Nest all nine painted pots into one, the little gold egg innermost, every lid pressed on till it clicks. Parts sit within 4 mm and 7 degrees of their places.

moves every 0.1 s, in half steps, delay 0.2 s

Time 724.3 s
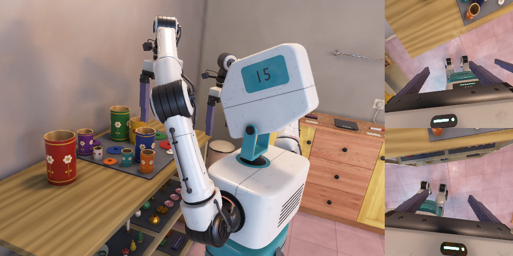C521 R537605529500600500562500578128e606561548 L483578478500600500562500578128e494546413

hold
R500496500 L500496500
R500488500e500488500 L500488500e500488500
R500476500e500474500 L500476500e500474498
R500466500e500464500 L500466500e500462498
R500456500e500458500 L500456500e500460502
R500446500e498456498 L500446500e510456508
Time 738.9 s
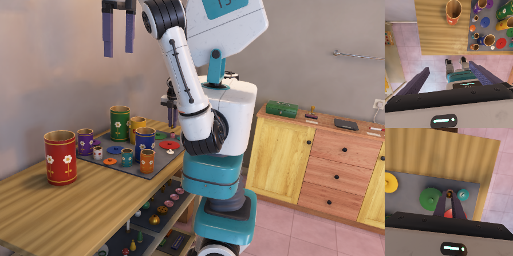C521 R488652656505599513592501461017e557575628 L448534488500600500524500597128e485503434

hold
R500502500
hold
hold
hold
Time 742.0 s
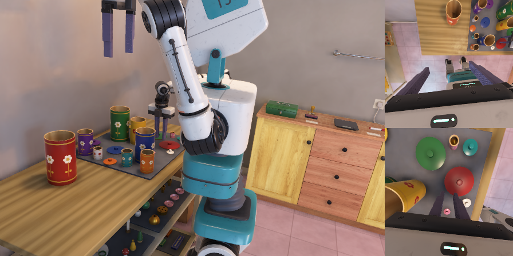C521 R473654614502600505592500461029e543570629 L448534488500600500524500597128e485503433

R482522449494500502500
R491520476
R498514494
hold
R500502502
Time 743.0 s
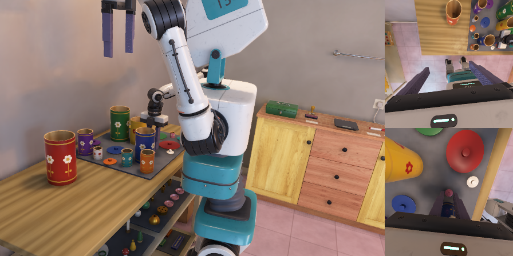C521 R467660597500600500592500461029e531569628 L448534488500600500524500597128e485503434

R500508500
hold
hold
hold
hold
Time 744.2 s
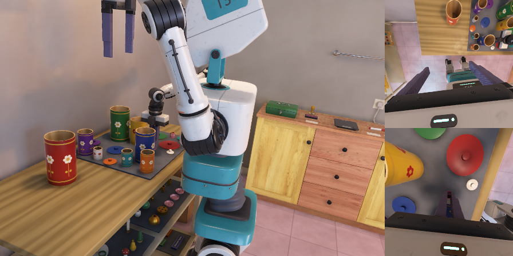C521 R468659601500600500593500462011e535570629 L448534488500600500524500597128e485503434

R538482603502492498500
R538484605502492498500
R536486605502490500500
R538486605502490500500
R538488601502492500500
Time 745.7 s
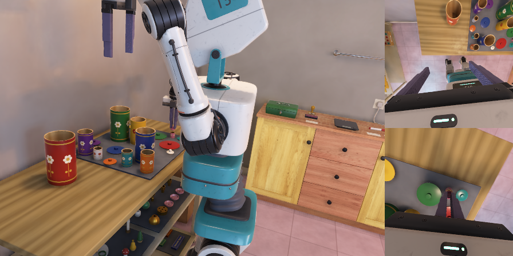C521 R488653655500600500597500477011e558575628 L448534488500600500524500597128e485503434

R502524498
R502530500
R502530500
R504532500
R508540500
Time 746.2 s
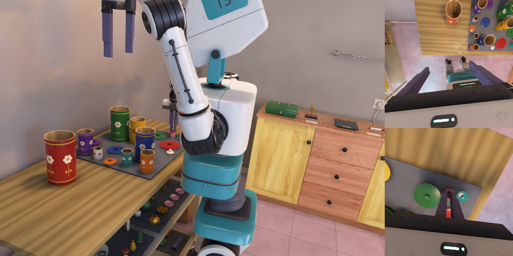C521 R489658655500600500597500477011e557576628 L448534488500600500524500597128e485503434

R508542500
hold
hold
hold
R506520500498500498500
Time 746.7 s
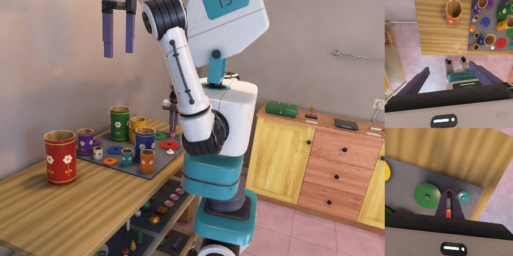C521 R489658655499600501597501477011e557576628 L449534487500600501524499597128e485503433

R502502498498500500500
R500484496
R496468488500496500500
R482456461500492500500
R469456431500490500500
R459464416500488500500
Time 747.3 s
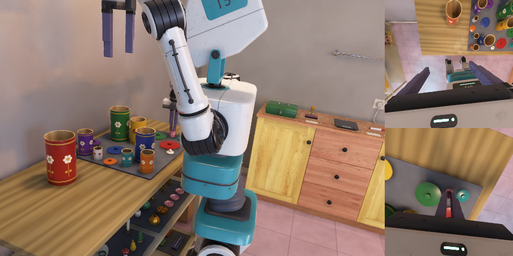C521 R488655654499600501598501478011e559576628 L448534488500600500524500597128e485503434

R454474408500488500500
R450478406498488500500
R444480408498486500500
R440480410498486500500e434476503
R439480412498486500500e428472499 Le506498502
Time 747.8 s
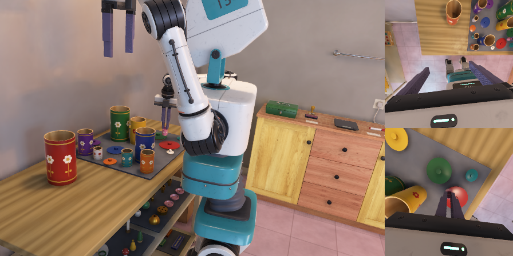C521 R477646632499600501599501489011e553574629 L448534488500600500524500597128e485503434

R433480415500486500500
R431480419500488500500
R427480421498488500500
R423482423498486502500
R419486427500486502500
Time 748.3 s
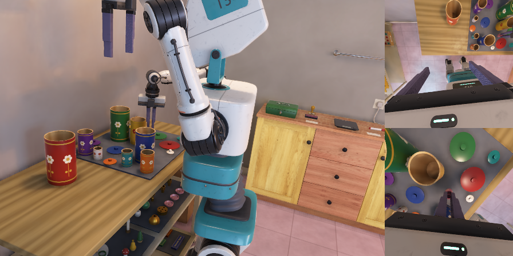C521 R459640608499600501600501502011e532567628 L448534488500600500524500597128e486503434

R415490431500488502500e406480460
R411492435500488502500e408480452
R412494439500486502500
R410498442498486502500
R406502446498486502500
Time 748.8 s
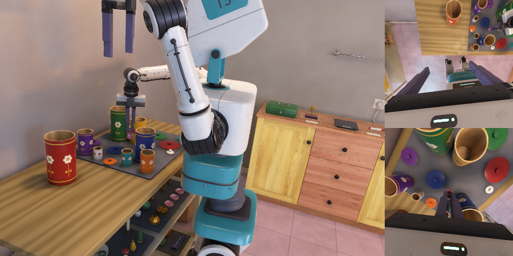C521 R437637589499600501599501514011e506562618 L448534488500600500524500597128e486503434

R406506452500488502500
R410510455502488502500
R431516469502490502500
R457520484500494502500
R480520497
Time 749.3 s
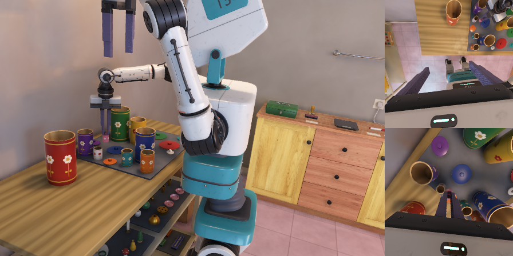C521 R412638575500600500597500526011e483564599 L448534488500600500524500597128e486503434

R494514500
R500508502
hold
hold
R500500500
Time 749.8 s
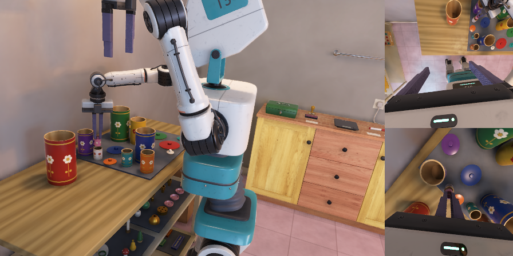C521 R406642572499600500596501529011e479567593 L448534488500600500524500597128e486503434

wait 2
R500512500
R500522500
R500526500
R500524500
R500524498
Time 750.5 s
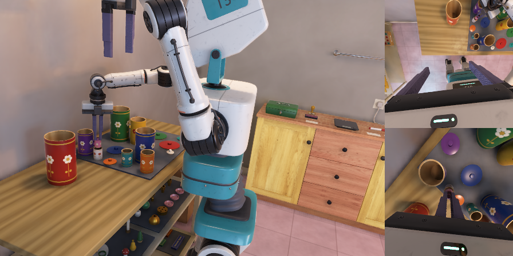C521 R406644572499600500596501529011e479568593 L448534488500600500524500597128e486503434

R500524500
R500524500
R500524500
R500520500
R500514500500500500510
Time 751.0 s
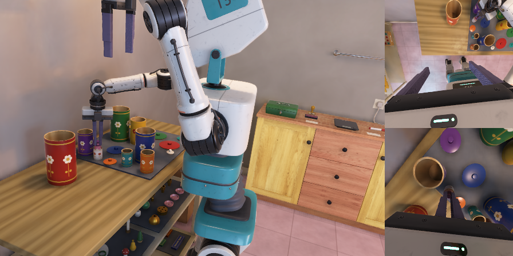C521 R406651572499600500596501528011e478572593 L448534488500600500524500597128e486503434

R500508500500500500507
R500504500
hold
hold
hold
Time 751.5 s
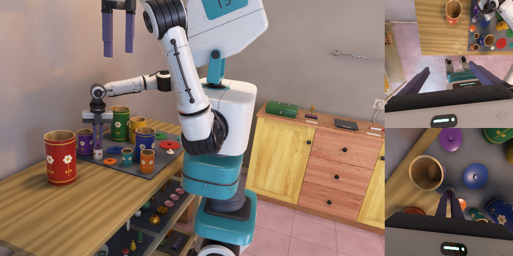C521 R406654572499600500596501529011e478574593 L448534488500600500524500597128e486503434

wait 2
R502482500
R506464504502500498500
R521456523
R540462542500500498512
R560478562
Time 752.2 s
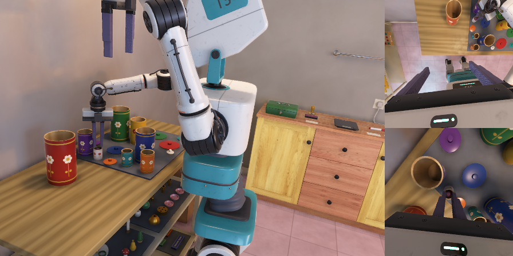C521 R407651573499600501596501528018e478572593 L448534488500600500524500597128e486503434

R575494567e569482575
R583506567
R586512561
R590514554
R594514548
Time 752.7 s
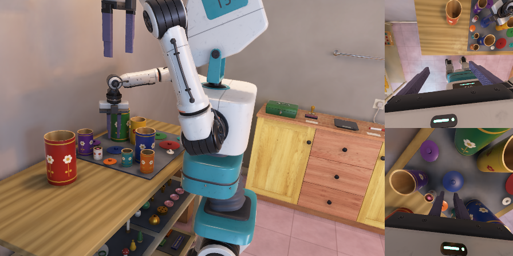C521 R423646588499600501596500528030e494567611 L448534488500600500524500597128e486502434

R598514542
R601514536
R603514526
R603514518
R605514512
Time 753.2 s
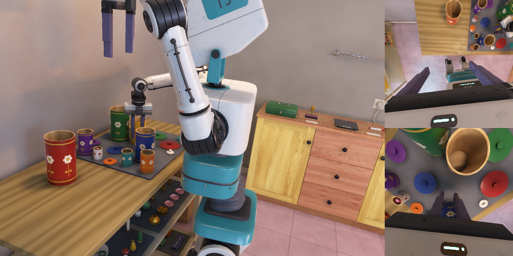C521 R450650600499600501596501528030e520569625 L448534488500600500524500597128e486503434

R606516506
R604518498
R596520492
R570524491
R544526494
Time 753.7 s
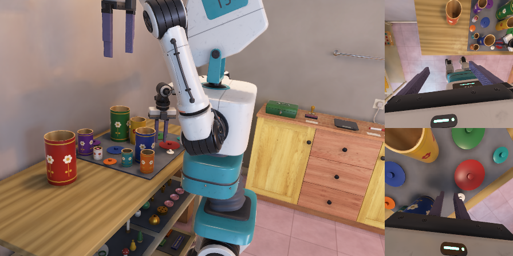C521 R478654602499600501596501528030e548574629 L448534488500600500524500597128e486503434

R520520497
R506514500
R500508500
hold
hold
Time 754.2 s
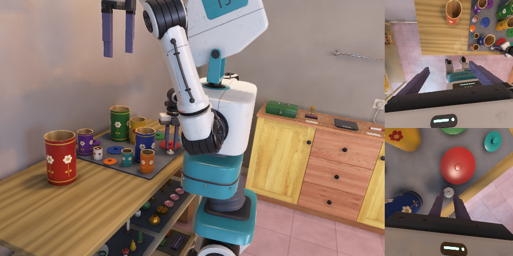C521 R489659601500600501596500528030e557576628 L448534488500600500524500597128e486503434

hold
R498516500
R498532500498500500470
R500526500
hold
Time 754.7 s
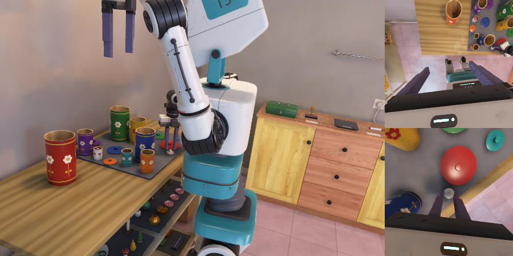C521 R489662601500600500596500529030e556576628 L448534488500600500524500597128e486502434

hold
hold
hold
hold
hold
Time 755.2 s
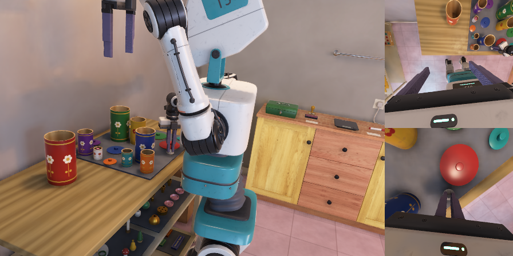C521 R489664601500600500596500528011e556576628 L448534488500600500524500597128e486502434

R496484500
R488470502500498500500
R462462505500496500500
R432462509502496500500
R410470508502496500500e410476504 Le500502500
R398478504500494500500
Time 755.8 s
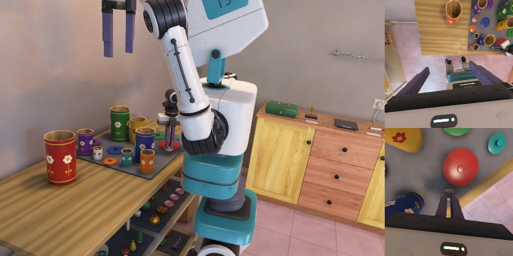C521 R485659602500600500595500530010e554575629 L448534488500600500524500597128e486503434

R396480498500494500500
R398484490500494500500
R397484482500494502500
R399484476500494502500
R401484470e408484462
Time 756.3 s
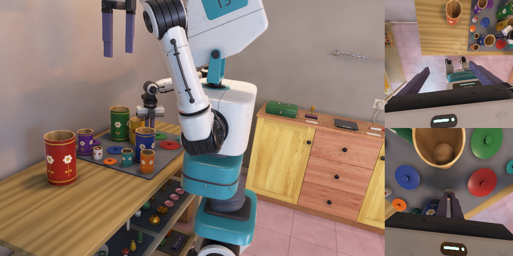C521 R458652602501600500594499535010e527570627 L448534488500600500524500597128e486503434

R402482462500496502500
R406482456500494502500
R410484448500494502500
R412484441502494502500
R417486437502494502500
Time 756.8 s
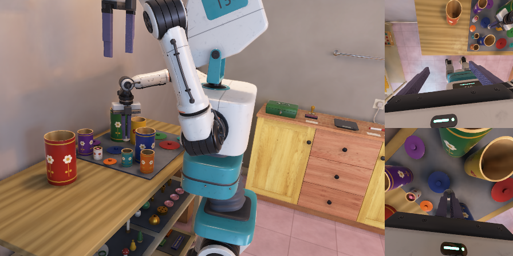C521 R432648593501600500592499539010e501567616 L448534488500600500524500597128e486503434

R423490435500494502500
R433496437500496502500
R454506452500496502500
R473514471
R488516488
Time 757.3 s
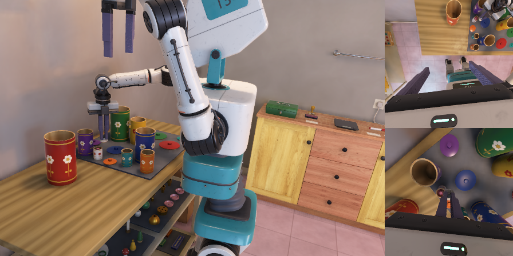C521 R410645576501600500590499544010e481568597 L448534488500600500524500597128e486503434

R496512498
R500506500
R500502500
hold
hold
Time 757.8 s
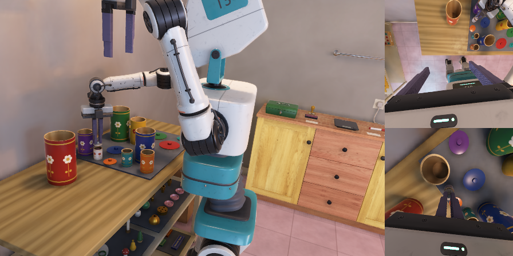C521 R406648572500600500589500545010e478570592 L448534488500600500524500597128e486503434

hold
R500512500
R500522500
R500524500
R500522502
R502526502
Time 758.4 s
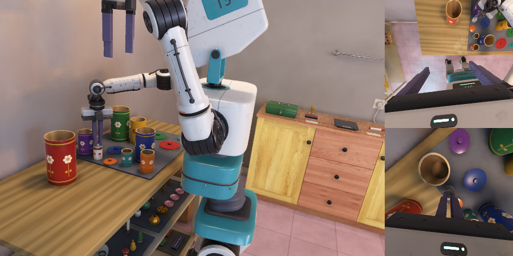C521 R406651572500600500589500545010e478572592 L448534488500600500524500597128e486503434

R504532500
R506542502
R506550502
R508552502
R508552502
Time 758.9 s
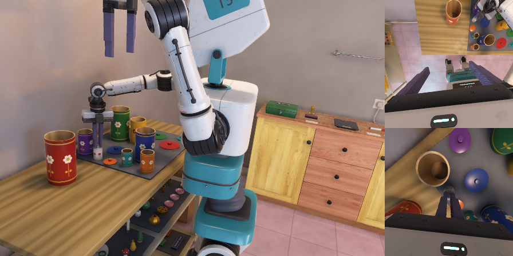C521 R406653572498600500589501545010e478573592 L449534488500600500524500597128e486503434

hold
hold
R504528502500500498500
R502504500500498500500
R502488500
R508472498
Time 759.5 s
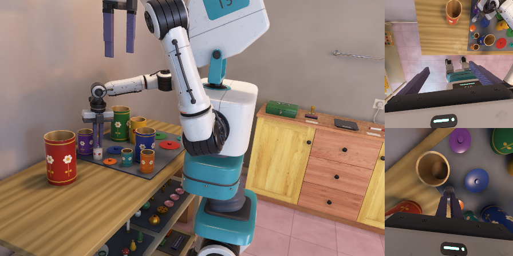C521 R406653572498600500589502545010e478573593 L449534488500600500524500597128e486503434

R528448491500496500500e517460521
R547438486500492500500
R563434481500490500500
R575436477498488498500
R581440477498488498500
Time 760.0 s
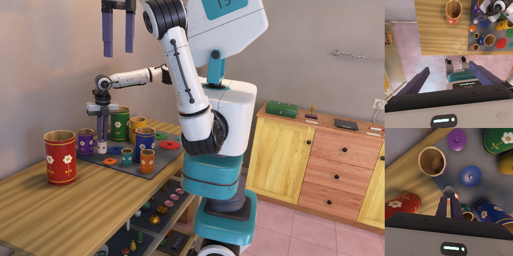C521 R413642570497600501587502549010e482566598 L448534488500600500524500597128e486503434

R583448475500490498500
R585462475500490498500
R581478477500490498500
R559498484
R536514489500496498500
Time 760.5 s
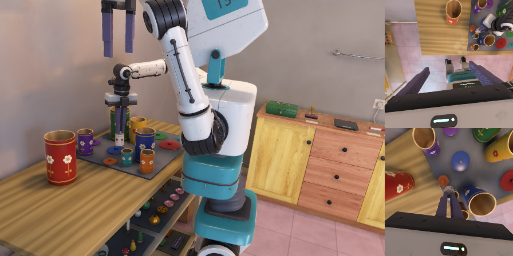C521 R435629563497600500582503558010e495557609 L448534488500600500524500597128e486503434

R516520495
R504514500
R500506500
hold
hold
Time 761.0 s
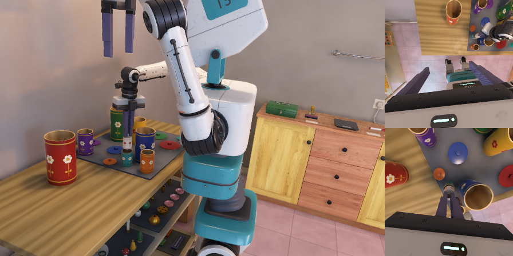C521 R442631561498600500580502560010e498558612 L448534488500600500524500597128e486503434

R500512500
R500522500e498504500
R500524500498500500500e498506500
R498526498e498508500
R500538500
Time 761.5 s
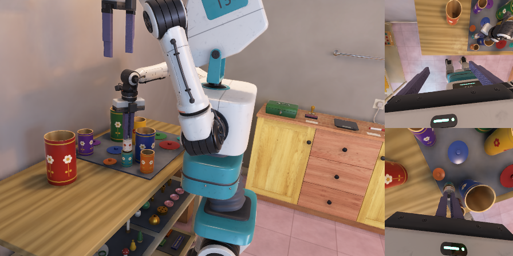C521 R442634561498600500580502560010e498559612 L448534488500600500524500597128e486503434

R500548500
R500552500
R500546500
R500532500
R500518500500500500510
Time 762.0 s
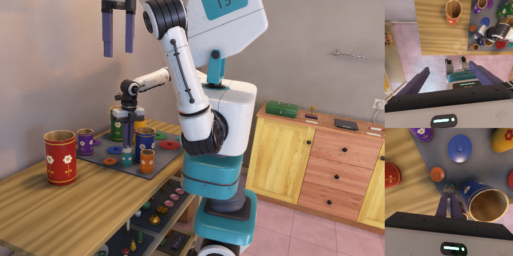C521 R442646561498600499580502560010e497563612 L448534488500600500524500597128e486503434

R500508500500500500509
hold
hold
hold
hold
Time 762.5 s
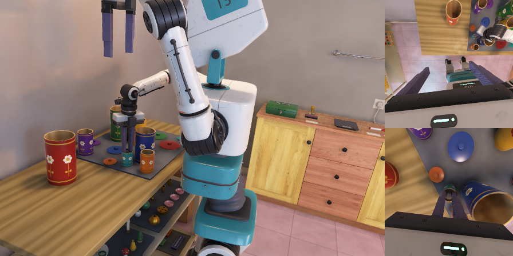C521 R442649561498600499580502560020e496566612 L448534488500600500524500597128e486503434

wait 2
R500482500502500498500
R502458500504500496500
R500428500
R502406502500500500512e512456500
R509396514e522454505
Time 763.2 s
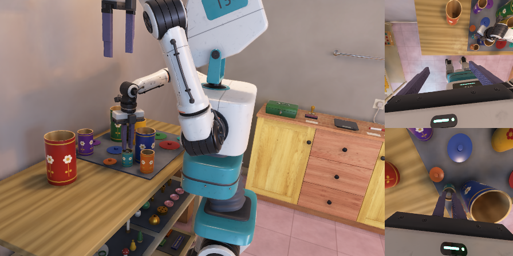C521 R442645561499600500580500560019e496564612 L448534488500600500524500597128e486503434

R519402527e533462513
R536428553500500498500e553480530
R551456576e574496543
R558482590
R560496594
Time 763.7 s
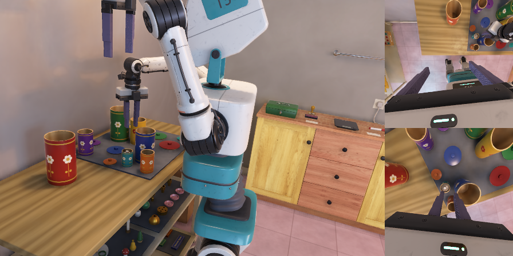C521 R446621567499600501580500560031e505554615 L448534488500600500524500597128e486503434

R562500594
R562502594
R562510592
R560520592
R558532590
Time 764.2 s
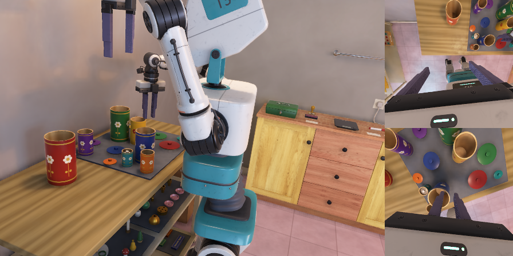C521 R463618592499600500580501560031e530561627 L448534488500600500524500597128e486503434

R557540586
R555548582
R553554582
R553556582
R553558580
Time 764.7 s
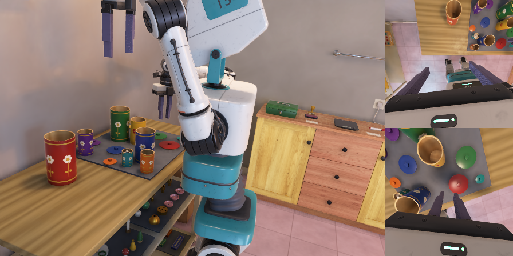C521 R479627616499600500580501560031e553572629 L448534488500600500524500597128e486503434

R553558580e549524486
R551556580e539522486
R549560576e537520487
R545566570500500500500
R534566551
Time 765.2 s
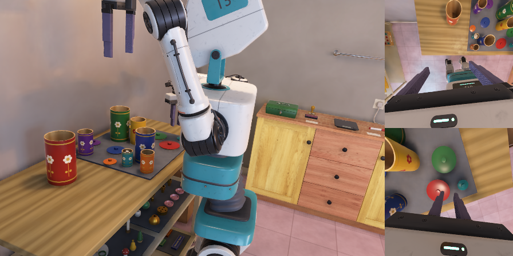C521 R494643638500600500580500560031e568579625 L448534488500600500524500597128e486503434

R519558527
R506538510
R500520504
R498508500
hold
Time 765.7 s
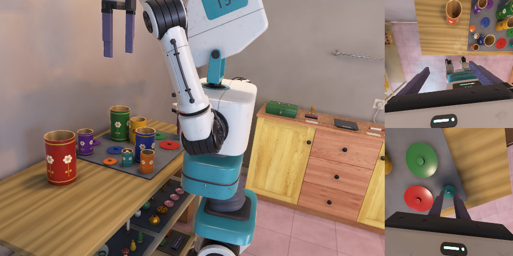C521 R502659649500600499580500560031e571580624 L448534488500600500524500597128e486503434

hold
hold
R500516500
R500532500500500500469
R500524500
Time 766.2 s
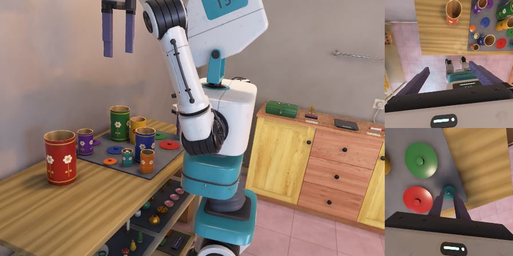C521 R501660649500600500580500560031e571580624 L448534488500600500524500597128e486503434

R500508500
hold
hold
hold
hold
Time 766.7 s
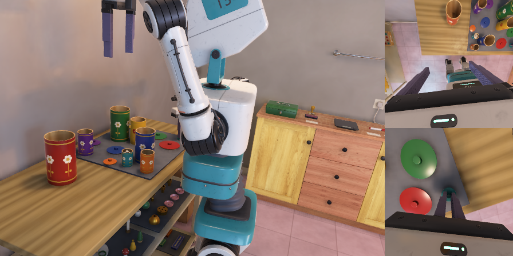C521 R501664649500600500580500560013e570579625 L448534488500600500524500597128e486503434

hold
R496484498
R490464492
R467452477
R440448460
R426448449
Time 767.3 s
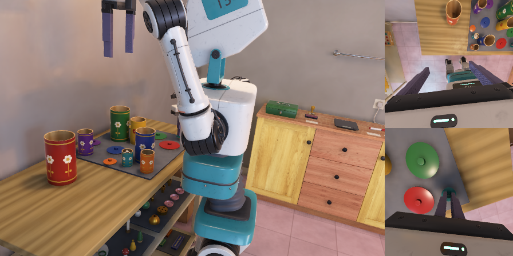C521 R500659648500600500580500560013e570579624 L448534488500600500524500597128e486503434

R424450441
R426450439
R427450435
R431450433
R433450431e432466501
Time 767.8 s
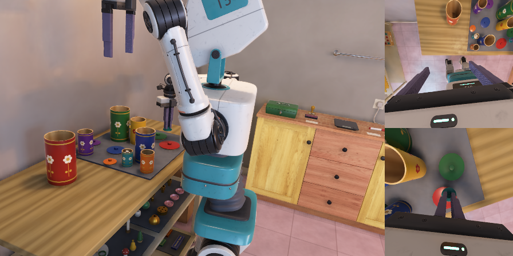C521 R480645633500600500580500560013e556575628 L448534488500600500524500597128e486503434

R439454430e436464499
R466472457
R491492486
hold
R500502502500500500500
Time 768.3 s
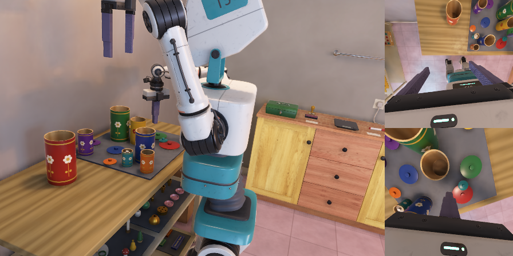C521 R466635618500600500580499560000e540567629 L448534488500600500524500597128e486503434

R506510506
R513520516498500500500
R523536529496500498500
R534554541496500496531
R538564549496500496500
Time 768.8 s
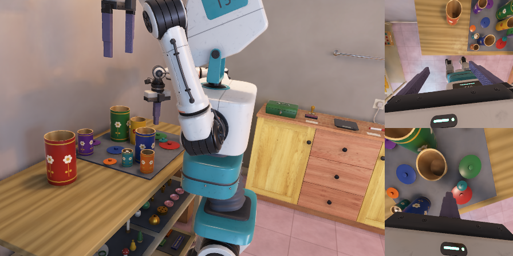C521 R468637621500600499580500560000e542568629 L448534488500600500524500597128e486503434

R538568549496500496500
R529560537496500498500
R517548521
R508530510
R502516502
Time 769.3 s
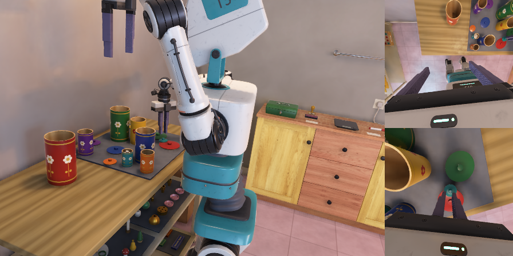C521 R477654632503600495580500560029e548573629 L448534488500600500524500597128e486503434

hold
R498502498
hold
R500500500
hold
